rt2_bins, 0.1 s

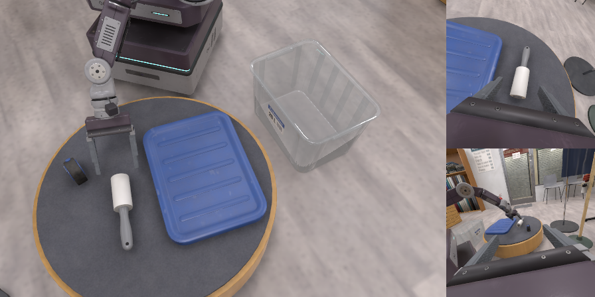R 324 -367 450, 63 76 -18, 77 -63 7, 110. L 687 158 253, 59 26 -77, 51 -85 10, 90. Camera 1080 584 1126, -51 -16 -84, -28 96 -1

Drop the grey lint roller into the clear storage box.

0 128 128 128 128 128 128 0 132 130 123 128 128 128 46
